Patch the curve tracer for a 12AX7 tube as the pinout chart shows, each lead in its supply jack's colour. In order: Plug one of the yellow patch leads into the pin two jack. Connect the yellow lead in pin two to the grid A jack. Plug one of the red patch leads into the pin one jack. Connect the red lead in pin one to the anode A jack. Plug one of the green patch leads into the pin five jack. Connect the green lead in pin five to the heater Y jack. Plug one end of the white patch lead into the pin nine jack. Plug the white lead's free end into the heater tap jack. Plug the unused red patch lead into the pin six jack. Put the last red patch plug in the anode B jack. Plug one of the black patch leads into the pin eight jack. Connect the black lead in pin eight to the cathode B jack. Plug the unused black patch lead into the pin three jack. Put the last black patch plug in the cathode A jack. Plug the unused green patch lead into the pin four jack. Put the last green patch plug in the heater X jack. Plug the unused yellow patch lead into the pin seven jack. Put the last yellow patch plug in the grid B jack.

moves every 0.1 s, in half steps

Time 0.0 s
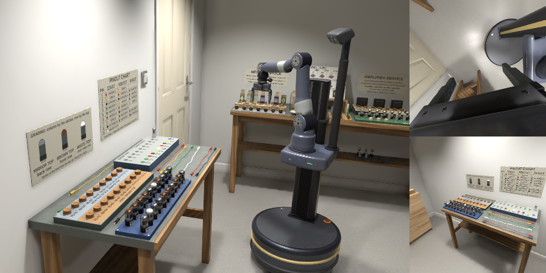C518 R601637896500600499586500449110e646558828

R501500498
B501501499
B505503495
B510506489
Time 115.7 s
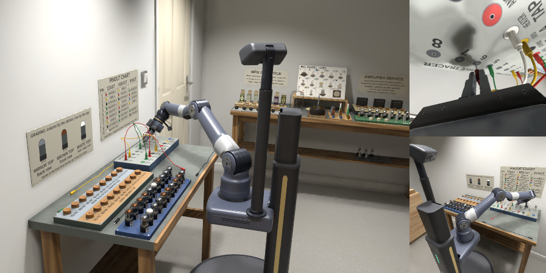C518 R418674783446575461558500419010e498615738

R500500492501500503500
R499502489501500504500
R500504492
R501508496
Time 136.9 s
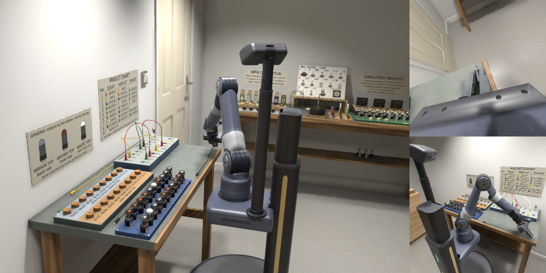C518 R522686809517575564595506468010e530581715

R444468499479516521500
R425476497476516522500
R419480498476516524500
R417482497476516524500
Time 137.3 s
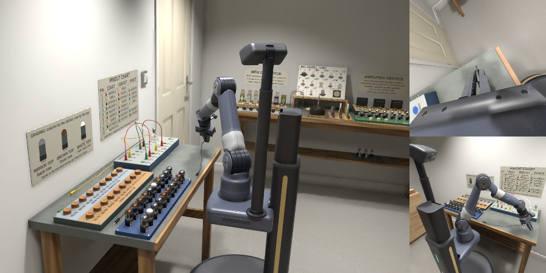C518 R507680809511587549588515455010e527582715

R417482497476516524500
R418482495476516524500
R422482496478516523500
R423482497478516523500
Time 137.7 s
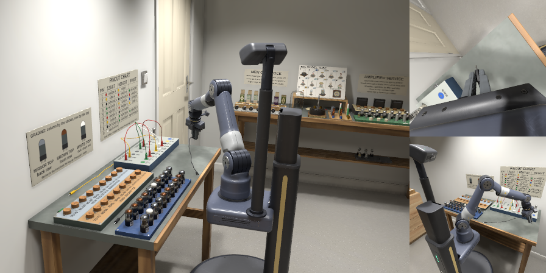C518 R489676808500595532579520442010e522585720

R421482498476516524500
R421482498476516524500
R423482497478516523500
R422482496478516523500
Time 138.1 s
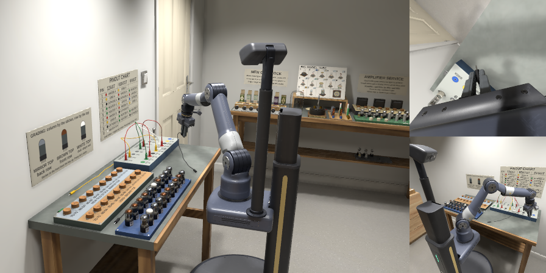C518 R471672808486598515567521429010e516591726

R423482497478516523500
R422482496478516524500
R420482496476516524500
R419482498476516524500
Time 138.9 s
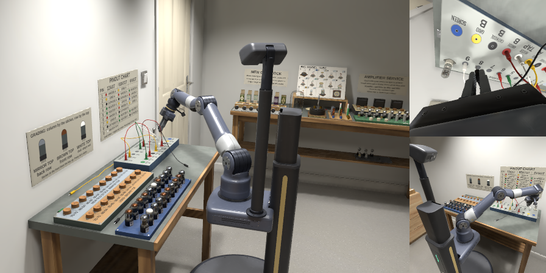C518 R435664806454588490541511409010e505611740

R437512495478516523500
R458530493481514521500
R475542492484512516500
R487540494488510513500
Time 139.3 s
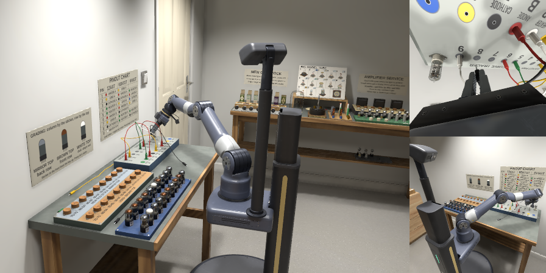C518 R425670805440578483530502405010e503618743

R490532497491506510500
R496516499
hold
R503498497
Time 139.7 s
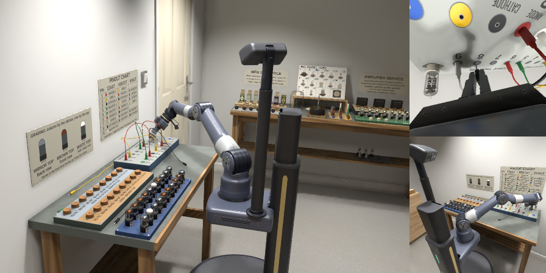C518 R423675805436575481528499404010e503619744

hold
hold
hold
hold
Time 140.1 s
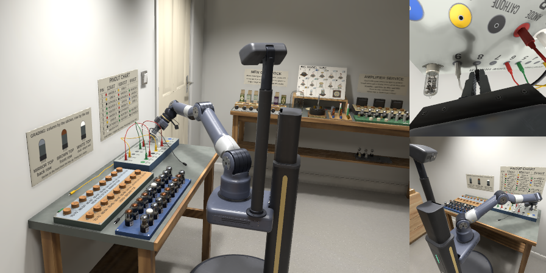C518 R423675805436575481528499404010e503619744

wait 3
R501498496
R502498492499500502500
R502502492
R502506494
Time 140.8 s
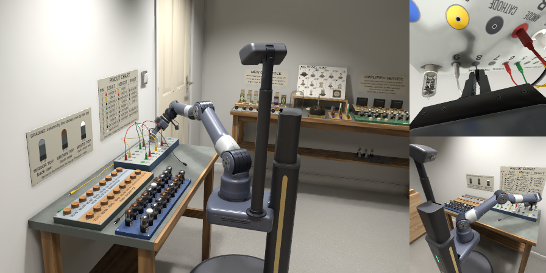C518 R424675804436574481528499404010e503618743

R501508496
R501508498
R501510498
R503512499
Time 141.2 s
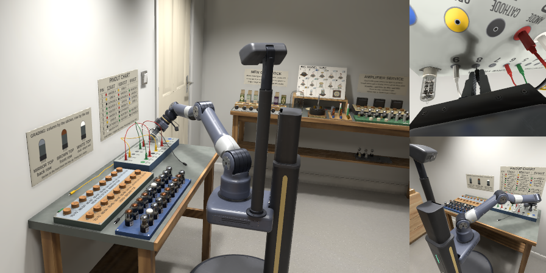C518 R423677804435574481528500404010e503618743

R503514497500500500500
R503514497
R503514497
R503518497
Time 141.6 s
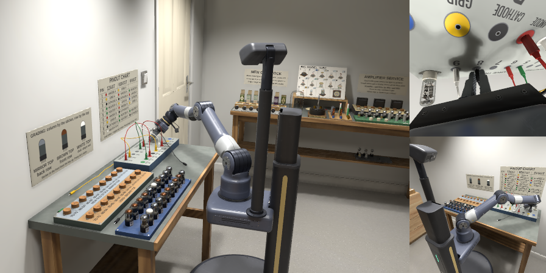C518 R423679804434573482528501404010e503618743

R503520497
R503522497
R503522497
R503528497499500496500
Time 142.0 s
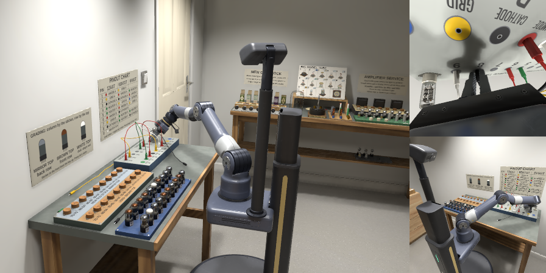C518 R423680804434573482527501404010e503618744

R503532497
R503538497
R500500500501500498500
R501500498499500496500
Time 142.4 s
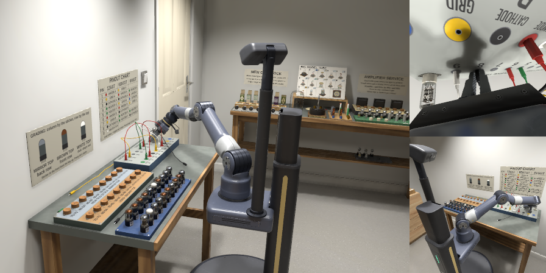C518 R423680804433572482527501404010e503618744

hold
R503500499
hold
hold
R503500497499500496500
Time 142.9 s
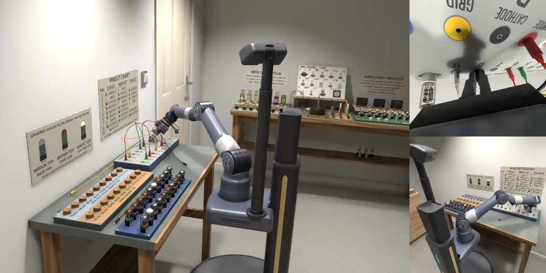C518 R423680804434573482527500404010e503618743

hold
hold
R501498498500500500500
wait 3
R503498499500500500510
R503498499500500500509
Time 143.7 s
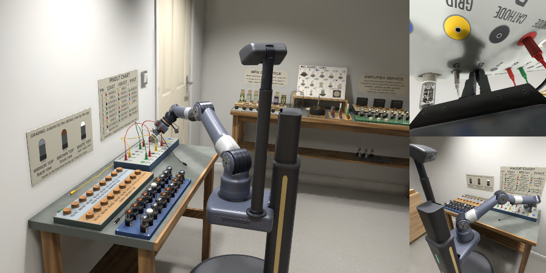C518 R423680804435573481527500404010e503618743

hold
hold
hold
R513486500501500498500
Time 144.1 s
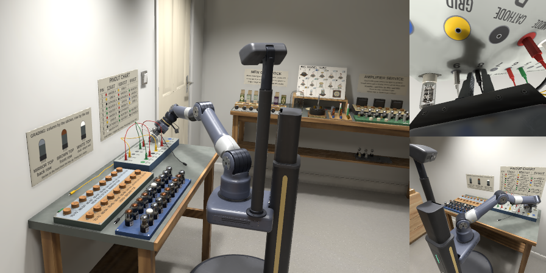C518 R424680804435574481527500404019e503618743

R529470503
R543454497498504493503
R551446485495510484505
R558432474493516477500
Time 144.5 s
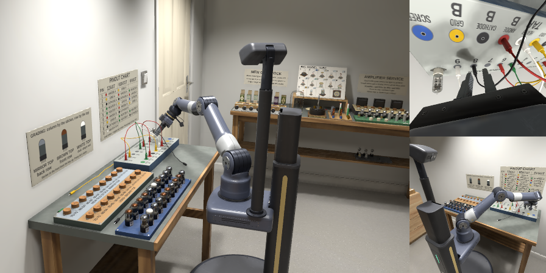C518 R433669802441579483522495403024e507610740

R565428468490518472503
R568428465489518469500
R566434462489520469500
R561450458489520469500
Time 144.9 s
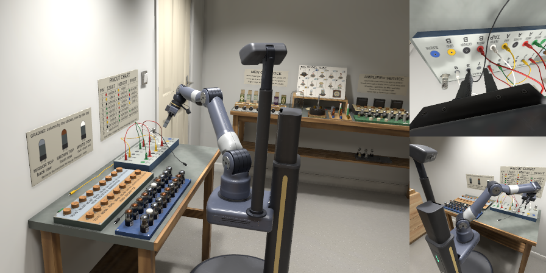C518 R448655795457589484504484401027e512597731

R554468454489520469500
R545492451489520469500
R538510447489520467503
R532524445489520467500
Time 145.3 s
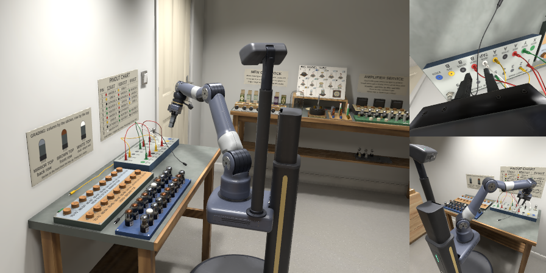C518 R457654784476595481484477404030e514590724

R530528444489520469500
R529530446489518469500
R529530446489518469500
R529532446489520469500
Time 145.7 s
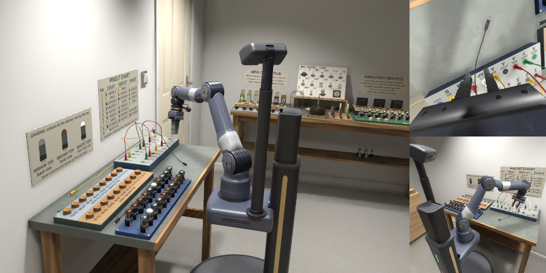C518 R463661772496597475465475410030e513588719

R529530446489520469500
R527530448489520469500
R528530446489520469500
R529530446491520470500
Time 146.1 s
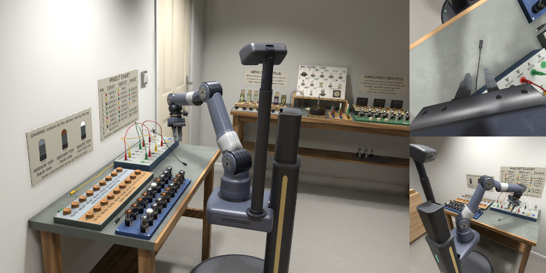C518 R469668760514593467446479419030e510588717

R529530446489520469500
R529532448489520469500
R526532450488520471500
R523534455488520471500
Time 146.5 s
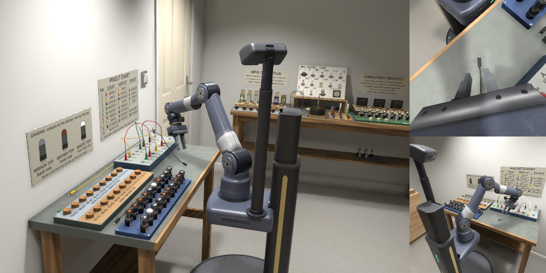C518 R475675749529585456430487430030e508589717

R520536462491520470500
R515534471492518472500
R511530478491516476500
R507524485491512481500
